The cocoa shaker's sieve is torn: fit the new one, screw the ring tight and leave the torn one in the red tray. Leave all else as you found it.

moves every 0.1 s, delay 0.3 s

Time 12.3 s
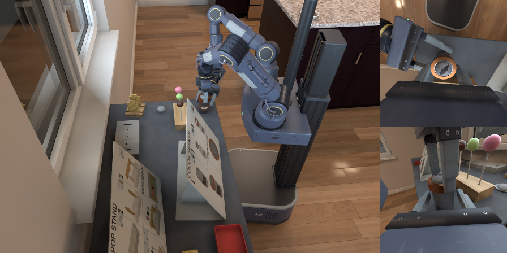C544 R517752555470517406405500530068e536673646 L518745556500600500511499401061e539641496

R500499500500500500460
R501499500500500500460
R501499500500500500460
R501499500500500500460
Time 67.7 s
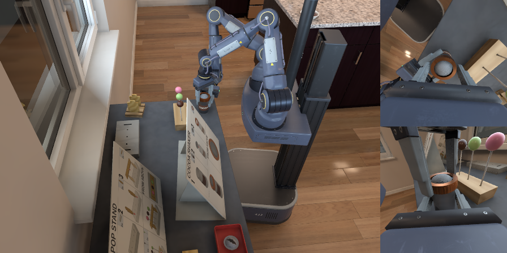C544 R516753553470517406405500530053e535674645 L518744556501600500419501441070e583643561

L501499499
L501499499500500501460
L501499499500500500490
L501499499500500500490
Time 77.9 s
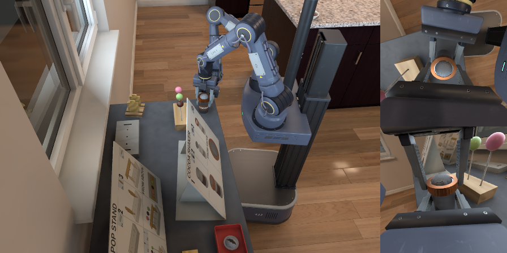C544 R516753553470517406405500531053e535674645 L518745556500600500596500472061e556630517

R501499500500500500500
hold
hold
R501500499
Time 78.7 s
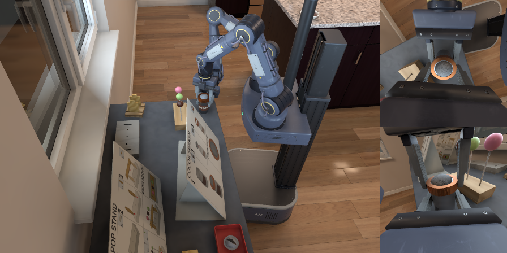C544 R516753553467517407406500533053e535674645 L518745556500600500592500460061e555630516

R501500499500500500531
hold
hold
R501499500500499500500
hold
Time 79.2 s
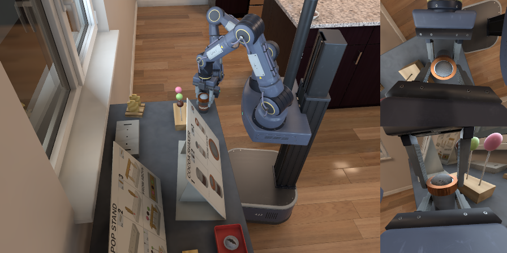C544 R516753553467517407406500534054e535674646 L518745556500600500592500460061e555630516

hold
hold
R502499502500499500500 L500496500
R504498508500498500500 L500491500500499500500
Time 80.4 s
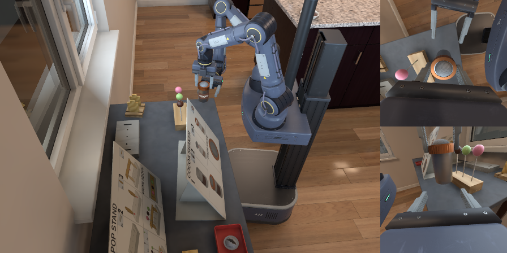C544 R523747572469517406405500531084e545665653 L516722556500600500598500479061e564626508

R504494509 L477456488500482500500
L470465485500481500500
L463476482500481500500
L458485479500481500500e482507513
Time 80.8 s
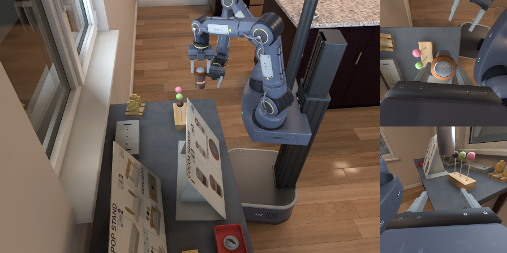C544 R526742582470517406405500531084e555657656 L510701553501600500600499504061e569624504

L456493478500481501500
L455497478500481501500
L456500478500482501500
L455501477500481501500
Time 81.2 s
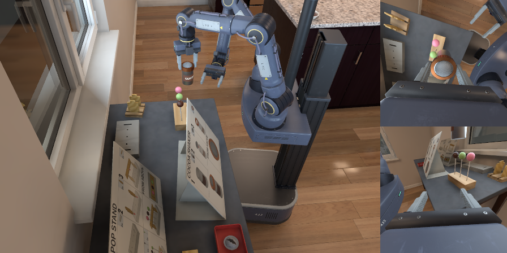C544 R526742583470517406405500531084e556656656 L494692545501600500595499532061e563626507

L457506478500481500500
L458513479500481500500
L465524482500482501500
L471533485500482501500
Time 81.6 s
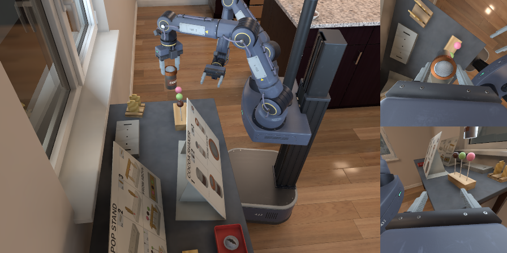C544 R526741583470517406405500531084e556656656 L474692536500600500582500557061e551632512

L478542488499482501500
L484548491500483500500
L490551494500483500500
L493552495500484500500
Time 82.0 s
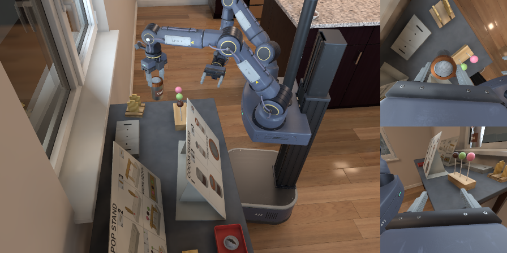C544 R526741583470517406405500531084e556656656 L460704529501600500564500577061e538642514

L496553497500484501500
L498551498500486501500
L500543498500489500500e490515509
L501532499500493500500
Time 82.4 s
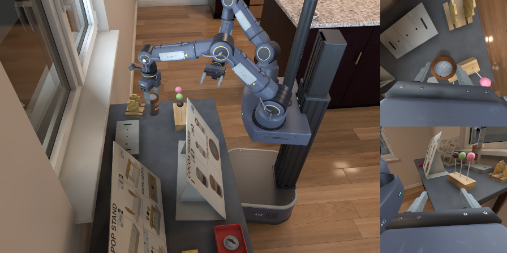C544 R526741583470517406405500531084e556656656 L455726527501600500543500590061e531649515

L501520500
R501499500 L501510499500499500500
hold
hold
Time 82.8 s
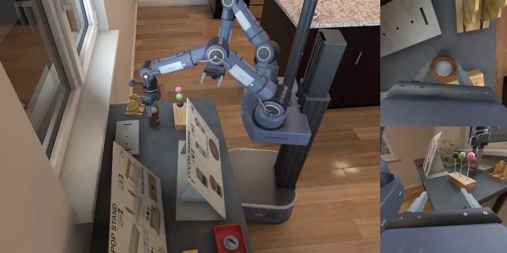C544 R526742583470517406405500531084e556656656 L454743527500600500530500595061e527655518

L501499500
hold
L501501500500500501519
hold
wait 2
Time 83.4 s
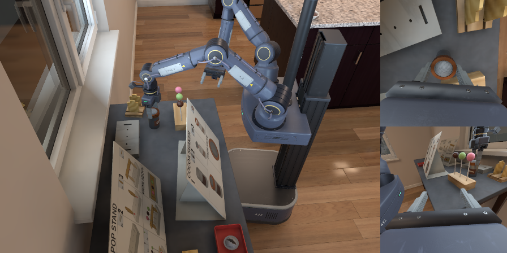C544 R526741583470517406405500531084e556656656 L454745526501600500529500596061e526656519

hold
hold
L501497499
L501491499
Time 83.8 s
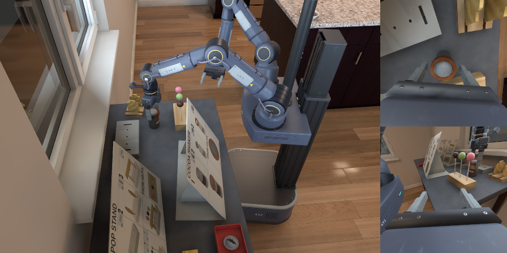C544 R526741583470517406405500531084e556656656 L454746527500600500529500596080e526656519

L501482499
L503469499
L507457499
L515452497
L523453496
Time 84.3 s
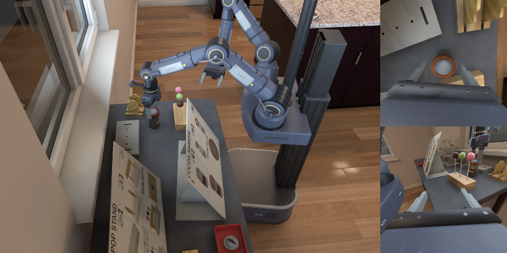C544 R526741583470517406405500531084e556656656 L454742526500600500529500596080e527654518

L531457494
L534465494
L528475495500500499500
L519485497
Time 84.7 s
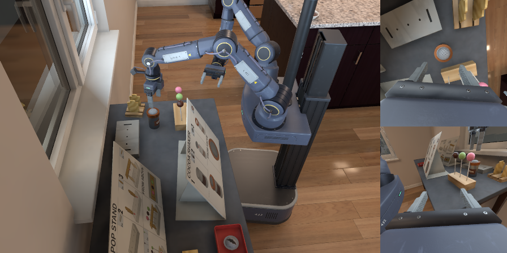C544 R526741583470517406405500531084e556656656 L460723526500600500529500596080e536644516

L510493498
hold
L501499499
hold
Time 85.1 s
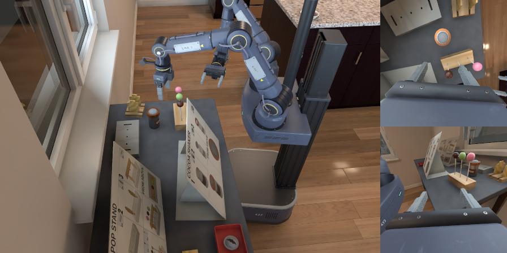C544 R526741583470517406405500531084e556656656 L471712524500600500529500596080e546635512

hold
hold
hold
hold
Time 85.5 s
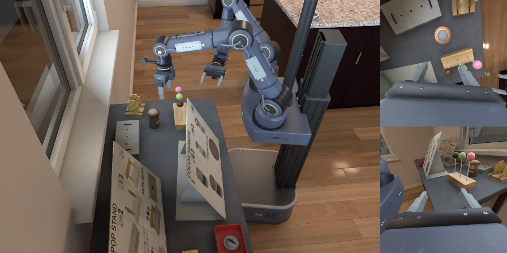C544 R526741583470517406405500531084e556656656 L472712524500600500529500596080e547635512

hold
hold
hold
hold
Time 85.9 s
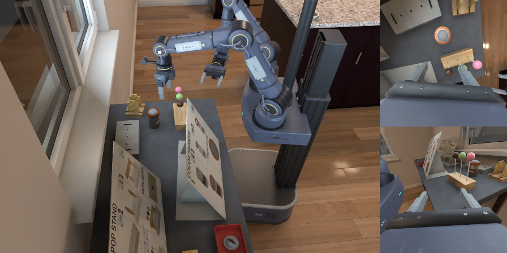C544 R526741583470517406405500531084e556656656 L472712524500600500529500596080e547635512

done
